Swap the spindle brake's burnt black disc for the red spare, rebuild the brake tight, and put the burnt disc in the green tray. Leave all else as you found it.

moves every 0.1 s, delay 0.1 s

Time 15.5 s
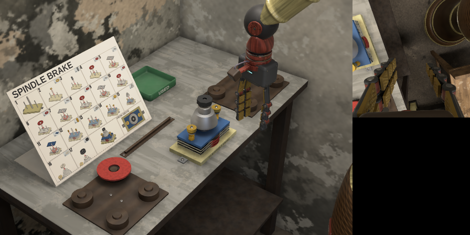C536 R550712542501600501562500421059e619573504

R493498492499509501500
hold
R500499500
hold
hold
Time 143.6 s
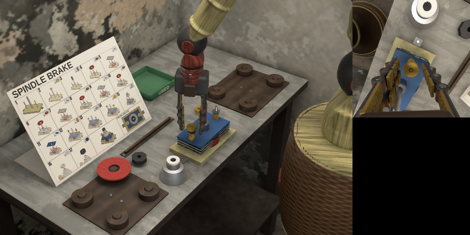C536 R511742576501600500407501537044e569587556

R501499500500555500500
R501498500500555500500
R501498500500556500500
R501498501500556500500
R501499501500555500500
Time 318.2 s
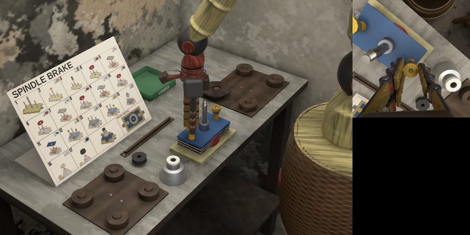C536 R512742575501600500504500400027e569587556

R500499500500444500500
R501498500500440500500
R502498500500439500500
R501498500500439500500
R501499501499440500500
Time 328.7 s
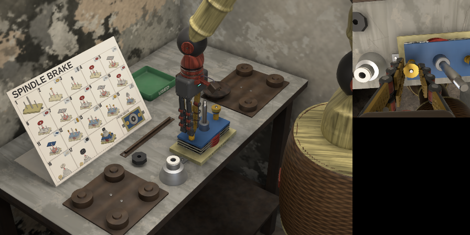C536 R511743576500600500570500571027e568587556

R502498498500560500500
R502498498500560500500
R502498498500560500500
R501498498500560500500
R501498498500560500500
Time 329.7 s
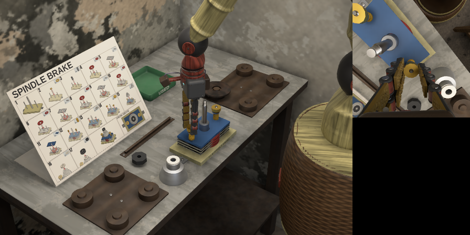C536 R512743576500600500515500401028e569587556

R501499499500467500500
R501499500500445500500
R502499500500440500500
R501498501500439500500
R501498501500440500500
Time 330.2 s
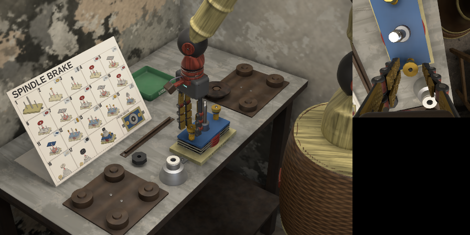C536 R511743575500600500581500441044e569587556

R501499500500440500500
R502499500500440500500
R502499500500440500500
R501498501500440500500
R501498500500440499500
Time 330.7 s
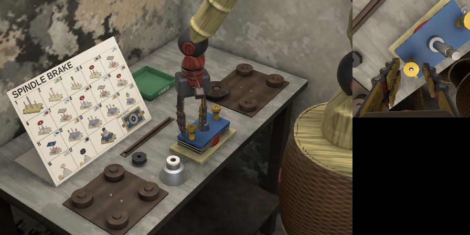C536 R512743575500600500593500536044e569587556

R501498500500440499500
R501499500500440500500
R501499501500440500500
R501499501500440500500
R501498500500440500500
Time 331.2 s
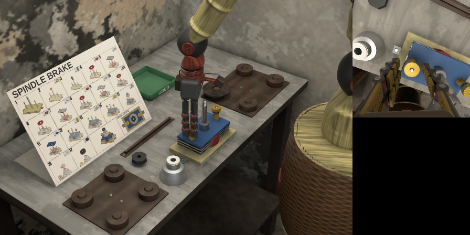C536 R512743575501600500509499600044e568587556

R501498500500440500500
R501498500500440500500
R501499500500440500500
R501499500500440500500
R501499500500440500500
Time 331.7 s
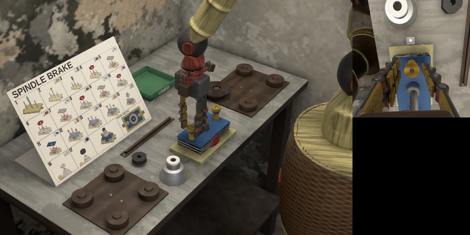C536 R512743575501600501409500542044e568587556

R501498501500440500500
R501498501500440500500
R501498500500440500474
R501499500500440500500
R501499500500444500500
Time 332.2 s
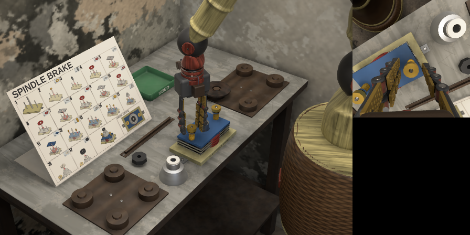C536 R511743575500600501416501446044e568587556

R501499500500465500500
R501498500500487500500
hold
hold
hold
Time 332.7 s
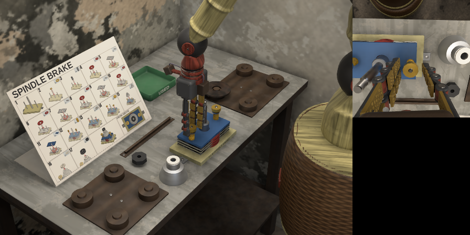C536 R511743575500600501446501416040e568587556

hold
hold
hold
R501499499500525500500
R501499499500549500500
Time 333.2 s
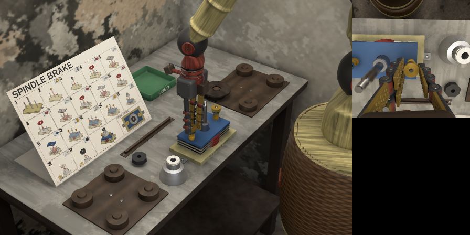C536 R512743576501600501442501418027e568587556

R501499499500559500500
R501499499500561501500
R501499499500561501500
R501499499500561500500
R501499500500561501500
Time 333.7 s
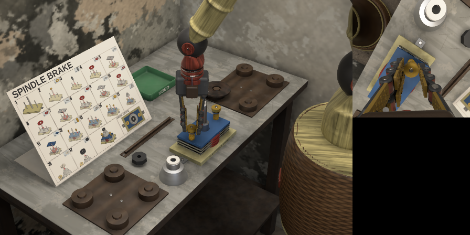C536 R511743575501600501401501513027e568587556

R501499500500560501500
R501499499500560501500
R502499499500560501500
R502499499500560501500
R502499499500560501500
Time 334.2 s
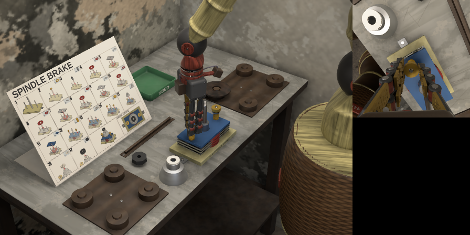C536 R511743576501600500478500598027e568588556

R502499499500560501500
R502499499500560500500
R502499499500560500500
R502499499500560500500
R502499499500560500500
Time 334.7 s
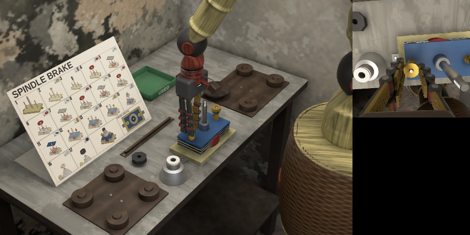C536 R511743576501600500570499571027e568588556

R502499499500560500500
R502499498500560500500
R501499498500561500500
R501499498500561500500
R501499498500560500500
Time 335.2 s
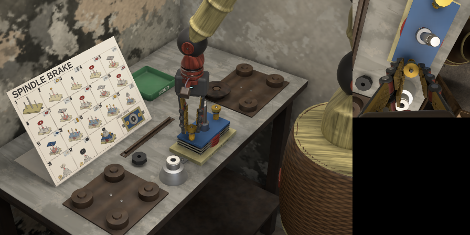C536 R511743576501600500595499468027e568588556

R501499498500560500500
R501499499500560500517
R501499499500560500500
R501499499500552500500
R501498499500511500500
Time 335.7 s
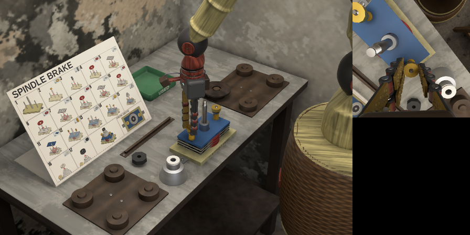C536 R512743576500600500515500401029e568588556

R501498499500467500500
R501498500500446500500
R501499501500442500500
R501499501500441500500
R501499500500441500500
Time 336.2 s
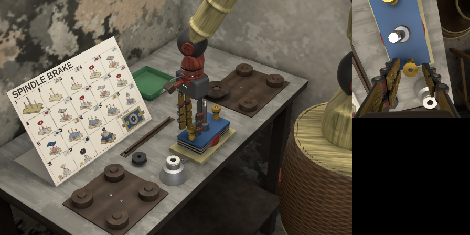C536 R512743575501600500573500432044e568588556

R501498500500441500500
R501498500500442500500
R501498500500442500500
R501499500500441500500
R501499501500441500500
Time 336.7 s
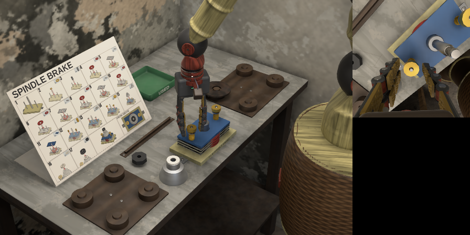C536 R511743575501600501594499533044e568588556

R501499501500442500500
R501498500500442500500
R502498500500441500500
R502498500500441500500
R501499501500441499500
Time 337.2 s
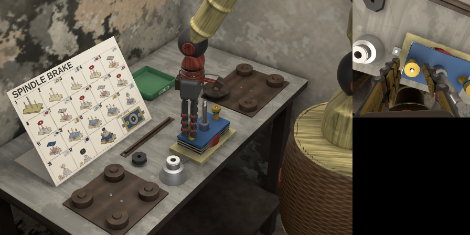C536 R512743575500600500515500599044e568587556

R501499501500442499500
R501499500500442500500
R501498500500441500500
R501498500500441500474
R501498500500442500500
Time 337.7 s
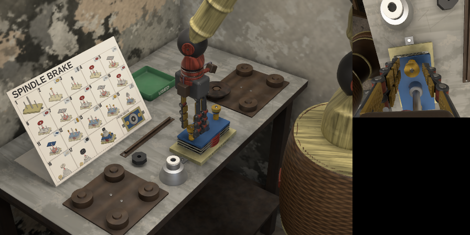C536 R512743575501600501419500559044e568588556

R501499500500446500500
R501499500500465500500
hold
hold
hold
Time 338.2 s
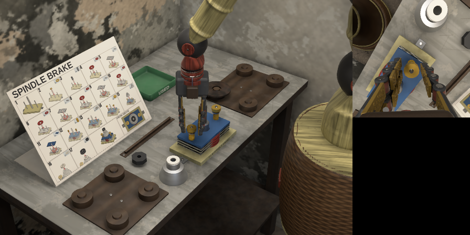C536 R512743575501600501400501500033e568588556

hold
hold
R502498500500524500500
R502498500500549500500
R502498500500560500500
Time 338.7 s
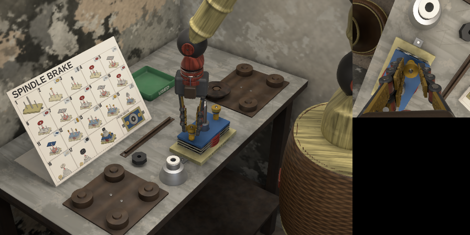C536 R511743575501600501403500523027e568587556

R502498500500561500500
R503498500500562501500
R503498500500562501500
R503498499500561500500
R503498499500561500500
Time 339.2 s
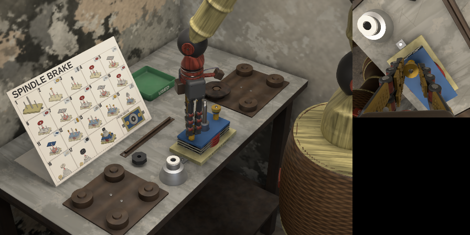C536 R511743576500600501478499598027e568587556

R503498499500562500500
R502498498499562500500
R502498498499561500500
R502498498499558500500
R502498498499545500500
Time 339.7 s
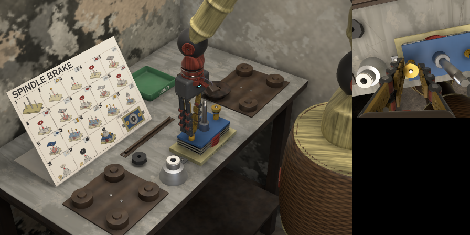C536 R511743576500600501584499555027e568588556

R501498498499531500500
R501498498499523500500
R501498498500521500500
R501498498500521500500
R501498498499520500500
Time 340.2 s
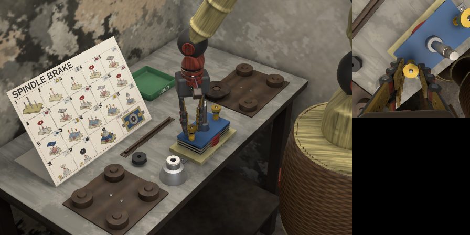C536 R512743576500600501599499516027e568588556

R501498498499516500500
R501498498500511500500
R501498498500508500500
R501498498500508500500
R501498498499508500500
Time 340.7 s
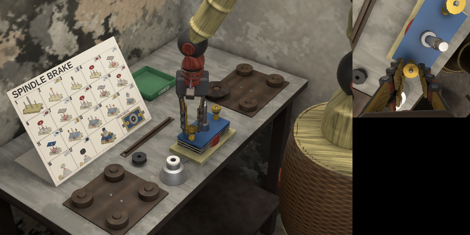C536 R512743576501600501600499494027e568588556

R500498498499507500500
R500498498499508500500
R500498498500508500500
R500498498500508500500
R500498498500508500500
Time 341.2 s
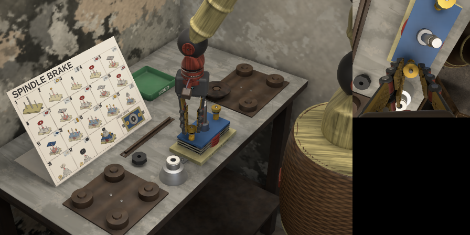C536 R512743576501600501598499482027e568588556

R500498498499508500500
R500498498499507500500
R500498498499508500500
R500498498500508500500
R500498498500508500500
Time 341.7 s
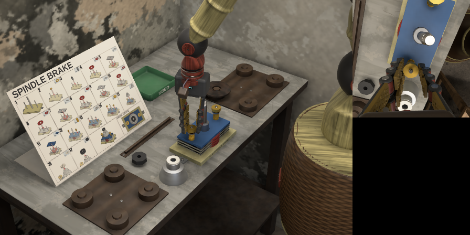C536 R512743576501600501595499470027e568588556

R500498498500508500500
R500498498499508500500
R500498498499508501500
R500498499499508500500
R500498499500508500500
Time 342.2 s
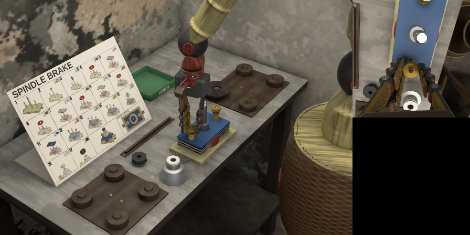C536 R512743576500600500591500459027e568588556

R500498499500508500500
R500498499500508500500
R500498499499508500500
R500498499499508500500
R500498499500508500500
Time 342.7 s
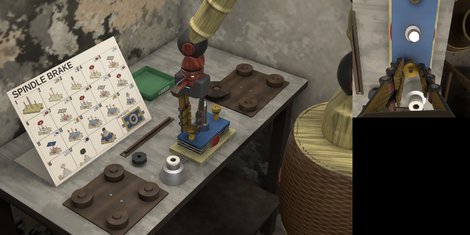C536 R512743576501600500585500448027e568588556

R500498499500508500500
R500498499500508500500
R500498499500508500500
R501498499500508501500
R501498499499508501500
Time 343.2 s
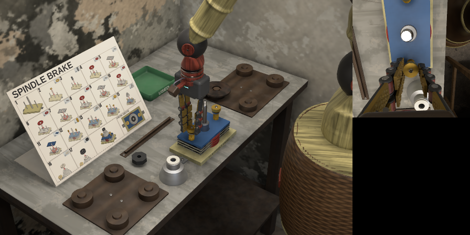C536 R512743575501600501578500438027e568588556

R501498500499509500500
R501498500500509500500
R501498500500508500500
R501498500500508500500
R501498500500508500500
